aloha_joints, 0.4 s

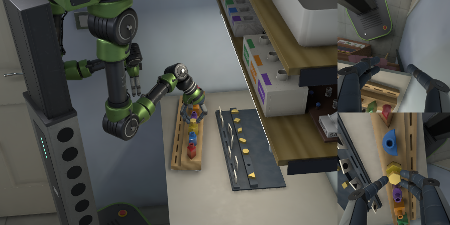R joints -21 -10 111 -34 -82 -119, 424 -152 926, -2 0 -100, -76 65 2, 24, tips 0 -20 145, 12 22 146, -12 19 146. L joints -23 -21 122 -41 -99 -97, 335 191 939, 0 1 -100, 38 93 0, 60, tips 0 39 145, 12 -38 146, -12 -38 146. Torso joints 756. Base. Camera -474 -1446 2108, 42 69 -59, 84 -55 -5
[-0.403, -0.359, 2.123, -0.714, -1.731, -1.685, 0.47, 0.000, 0.039, 0.145, 0.012, -0.038, 0.146, -0.012, -0.038, 0.146, -0.368, -0.175, 1.938, -0.597, -1.433, -2.085, 0.19, 0.000, -0.020, 0.145, 0.012, 0.022, 0.146, -0.012, 0.019, 0.146, 0.756, 0.000, 0.000, 0.000]

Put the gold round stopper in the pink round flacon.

[-0.403, -0.359, 2.122, -0.714, -1.731, -1.684, 0.48, 0.000, 0.040, 0.145, 0.012, -0.038, 0.146, -0.012, -0.038, 0.146, -0.338, -0.168, 1.989, -0.584, -1.464, -2.142, 0.26, 0.000, -0.025, 0.145, 0.012, 0.024, 0.146, -0.012, 0.026, 0.146, 0.756, 0.000, 0.000, 0.000]
